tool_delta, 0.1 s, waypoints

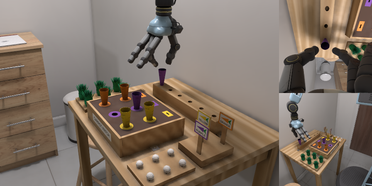R 90 315 1002, 0 100 0, -86 0 -51, 39, tips 0 -32 176, 30 121 161, 0 30 178, -30 125 156. Camera 472, 0 42 91, 100 0 0

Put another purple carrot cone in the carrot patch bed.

R501501529499500500501t500500500i500504496m500501500r500500500
